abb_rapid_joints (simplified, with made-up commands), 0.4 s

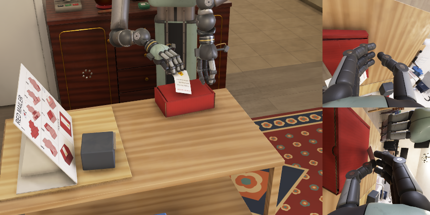R joints 1 8 -17 118 -43 -39 26, 532 49 154, 61 70 -38, 24 29 93, 0, tips 0 -8 144, 23 3 146, 0 6 146, -23 0 144. L joints 103 32 -113 103 -71 -11 4, 587 184 141, 29 10 -95, 87 40 30, 4, tips 0 12 145, 23 -10 146, 0 -10 147, -23 -9 146. Torso joints 731. Base. Camera 2144 166 934, -85 -10 -51, -10 99 -2
T_ROB_R: MoveAbsJ [1.5,8.5,-17.4,118.3,-43.4,-38.8,26.2], v10, fine, tool0;
T_ROB_R: g_MoveTo 0.0;
T_ROB_R: Set_thumb [0.0,-7.7,144.4];
T_ROB_R: Set_index [23.0,3.4,146.0];
T_ROB_R: Set_middle [0.0,5.6,146.4];
T_ROB_R: Set_ring [-23.0,-0.1,144.1];
T_ROB_L: MoveAbsJ [102.8,31.7,-113.4,102.6,-70.9,-10.9,4.0], v10, fine, tool0;
T_ROB_L: g_MoveTo 4.0;
T_ROB_L: Set_thumb [0.0,11.7,145.0];
T_ROB_L: Set_index [23.0,-9.8,146.3];
T_ROB_L: Set_middle [0.0,-10.0,146.7];
T_ROB_L: Set_ring [-23.0,-9.5,146.5];
Set_torso [730.8];
Set_base [0.0,0.0,0.0];

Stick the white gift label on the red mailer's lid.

T_ROB_R: MoveAbsJ [-2.6,9.9,-17.0,116.9,-40.3,-34.7,21.5], v100, fine, tool0;
T_ROB_R: Set_thumb [0.0,-2.6,142.3];
T_ROB_R: Set_index [23.0,1.4,146.0];
T_ROB_R: Set_middle [0.0,-7.4,140.1];
T_ROB_R: Set_ring [-23.0,0.1,144.2];
T_ROB_L: MoveAbsJ [102.8,31.7,-113.4,102.5,-70.9,-10.9,4.0], v10, fine, tool0;
T_ROB_L: g_MoveTo 4.6;
T_ROB_L: Set_thumb [0.0,12.1,145.1];
T_ROB_L: Set_index [23.0,-9.8,147.2];
T_ROB_L: Set_middle [0.0,-10.3,146.8];
T_ROB_L: Set_ring [-23.0,-9.8,146.6];
